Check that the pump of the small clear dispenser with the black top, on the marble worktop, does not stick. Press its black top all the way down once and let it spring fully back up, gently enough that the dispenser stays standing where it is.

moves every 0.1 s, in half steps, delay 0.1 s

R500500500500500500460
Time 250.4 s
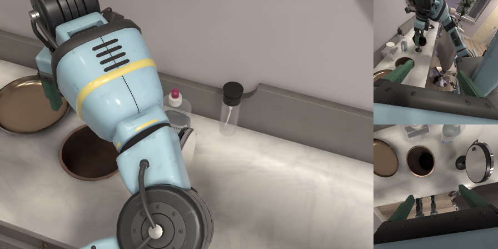C550 R464642375500600499595500467110e499617313 L383607373584544468469491406110e297648403

R510498506501502499460
R527496518504504493460
R547492531508504488460
R565490542510506485460
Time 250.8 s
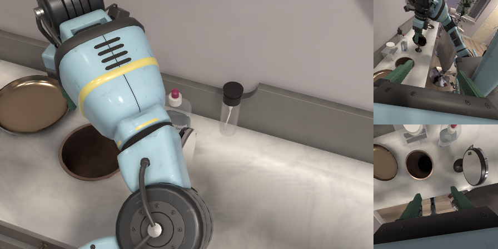C550 R469641378505600502594496465058e498617313 L383607373584544468469491406110e297648403

R578490551512508484460
R587490556513510482460
R590494558513510479470e491494510
R590500558514510478500
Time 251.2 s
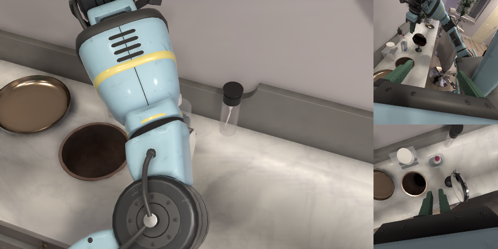C550 R487639390518598510590488458001e497616316 L383607373584544468469491405110e297647403

R591504557514510478500
R591512557516510479500
R588524554516510479500
R585534552514510478500
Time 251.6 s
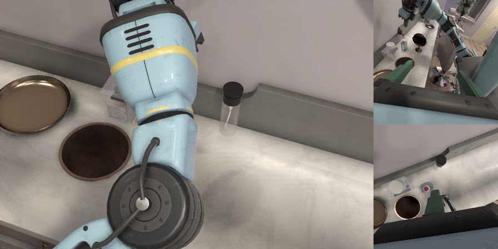C550 R507642402533593518584480450000e496618320 L383607373584544468469491405110e297647403

R576542544513508479500
R562548536513508482500
R547546526510506485500
R531536517509504490500
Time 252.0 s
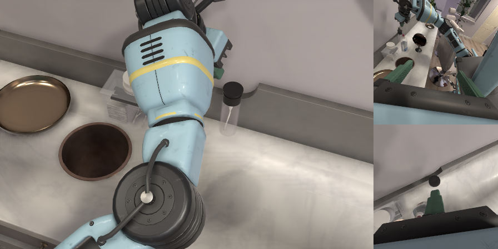C550 R520652409546586523578473443000e497623322 L383607373584544468469491405110e297647403

R516522509505502494500
R504510504503502497500
hold
hold
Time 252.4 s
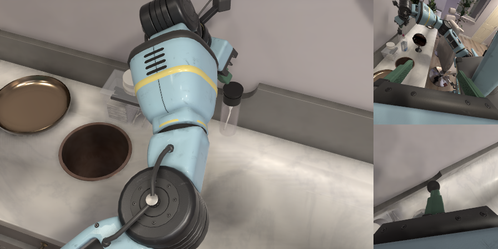C550 R522654411549584524576473441000e497625322 L383607373584544468469491405110e297647403

R503500500
R512506505
R519514512
R527524518
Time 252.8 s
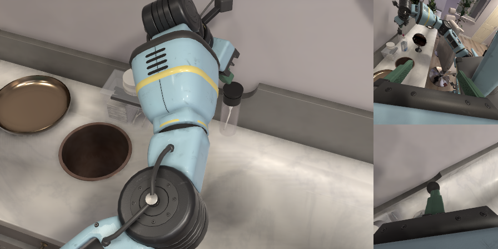C550 R525656412549584524576473441000e497626323 L383607373584544468469491405110e297647403

R531530519
R522528514
R510520506
R503516503
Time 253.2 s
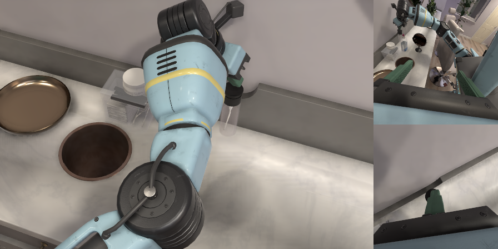C550 R529662415549584524576473441000e496629326 L383607373584544468469491405110e297647403

R501516501
R500516500
R500514500
R500514500
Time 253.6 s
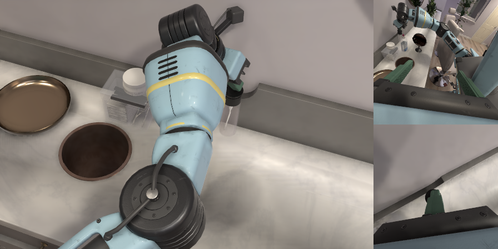C550 R529664415549584525576473441000e497630326 L383607373584544468469491405110e297647403

R500514500
R500512500
R500510500497498500500
hold
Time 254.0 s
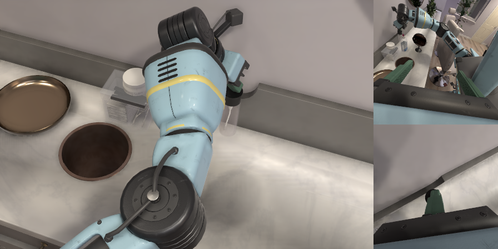C550 R529665415549583525576473441000e497630325 L383607373584544468469491405110e297647403

hold
R501502499
R501494499
R501482501
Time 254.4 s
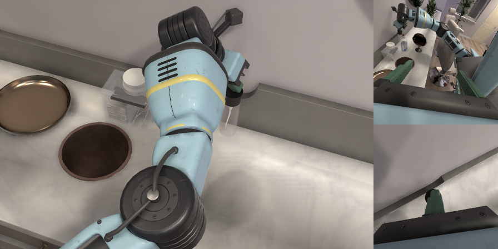C550 R529664415549584525577472442000e497630325 L383607373584544468469491405110e297648403

R500472500
R494458498
R488446495500500500540
R475438489500502500540
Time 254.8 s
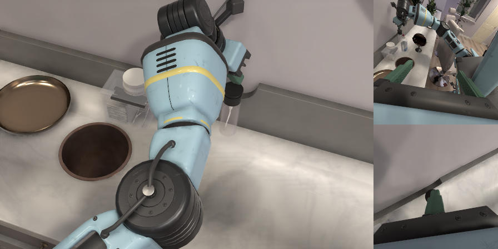C550 R528656414549584524577472442000e495627326 L383607373584544468469491406110e297647403

R463434481500500500540e494462486
R450436475500500500540e496462480
R447444472500500500540e497468479
R453460477500500500536
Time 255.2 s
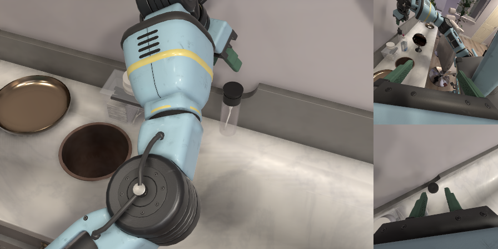C550 R519642409549584525576472442058e494619322 L383607373584544468469491406110e297648403

R466474484
R482488490
hold
hold
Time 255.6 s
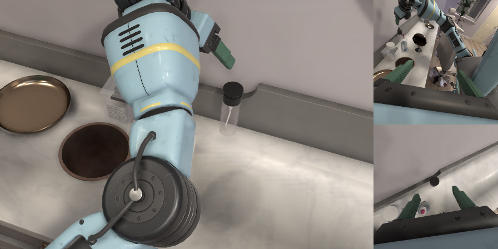C550 R514639407549584525576472442080e494617321 L383607373584544468469491406110e297648403

hold
hold
hold
hold
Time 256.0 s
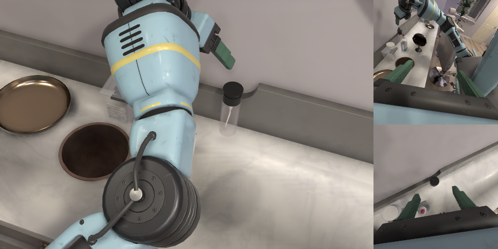C550 R514639407549584524576472442080e494617321 L383607373584544468469491406110e297648403

hold
hold
hold
